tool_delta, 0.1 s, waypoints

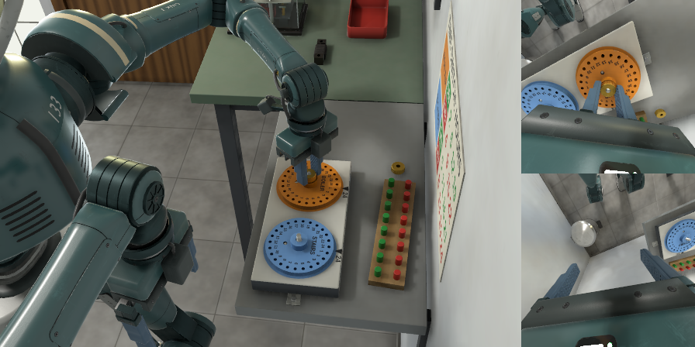R -176 638 403, 0 100 0, 36 0 93, 110. L 15 815 779, 0 100 0, 75 0 66, 26. Base. Camera 885, -7 72 69, 100 9 0

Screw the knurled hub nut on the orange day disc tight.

R500500500 L500500500500500501487 B500500500
